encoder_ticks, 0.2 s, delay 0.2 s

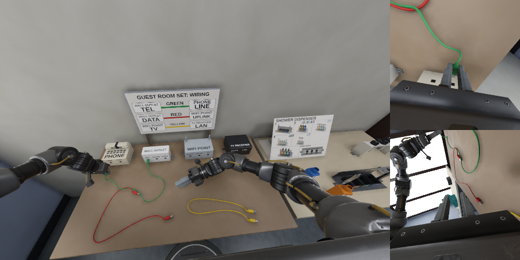R joints 43 23 -75 79 -40 28 -65, 414 44 968, -24 93 -26, 7 -25 -96, 26. L joints 60 54 -88 74 -49 -13 103, 557 475 904, 25 -2 -97, 3 100 -1, 14. Torso joints 923. Base. Camera 131 -7 1622, 71 -8 -70, -10 -99 0
2532,2306,1190,2943,1593,2371,1303,26,2736,2657,1047,2885,1486,1895,3216,14,923,0,0,2048

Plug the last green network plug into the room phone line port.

2532,2306,1190,2943,1593,2370,1304,26,2740,2616,1047,2802,1490,1914,3193,0,923,0,0,2048
